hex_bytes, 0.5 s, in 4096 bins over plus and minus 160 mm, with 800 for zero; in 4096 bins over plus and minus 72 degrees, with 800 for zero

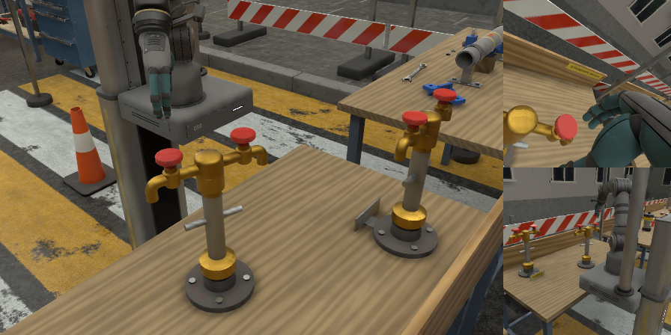R -153 306 706, 0 100 0, 5 0 -100, 58, tips 13 3 105, 18 75 106, 4 73 107. Base. Camera 727, -1 53 85, 100 3 0

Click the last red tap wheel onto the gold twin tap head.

7DF75674380080080041E80080080080080080080280D7FA800800800
